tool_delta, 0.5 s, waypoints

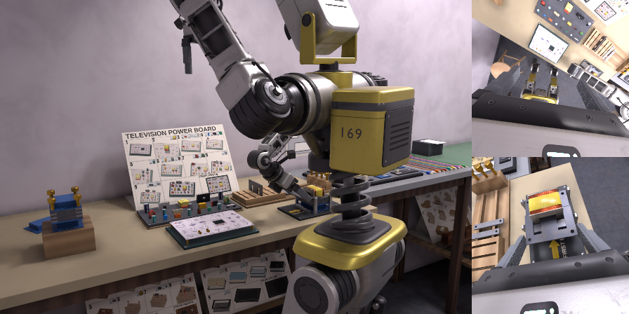R 205 421 1292, 66 67 35, 46 0 -89, 96. L -89 -3 1164, 0 100 0, 70 0 72, 110. Base. Camera 489, 0 22 98, 100 2 0

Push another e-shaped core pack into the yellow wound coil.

R507501507500500500490 L500500500 B500500500
